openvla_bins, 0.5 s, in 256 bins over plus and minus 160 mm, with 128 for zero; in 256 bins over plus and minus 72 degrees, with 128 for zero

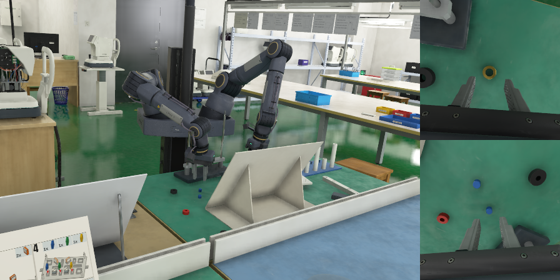R -41 148 1610, -1 87 49, -96 -14 24, 32. L 194 100 1862, -25 87 43, 71 -14 69, 48. Base. Camera 1389, 7 -96 -26

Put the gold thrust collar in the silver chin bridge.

128 128 128 128 128 128 73 122 148 137 128 128 128 112 128 128 128
